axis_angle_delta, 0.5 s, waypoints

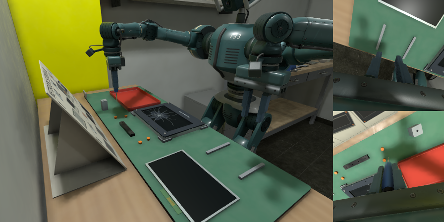R 594 -135 156, -1 0 -100, -20 -98 0, 17. L 398 378 181, 0 0 -100, 15 -99 0, 30. Base. Camera 834 639 392, -49 -77 -41, -84 53 2

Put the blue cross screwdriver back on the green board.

right position: 3.0 -10.0 0.1; rotation: -0.01 -0.01 -1.00 18.1; gripper: 0.0
left position: 0.0 0.0 0.0
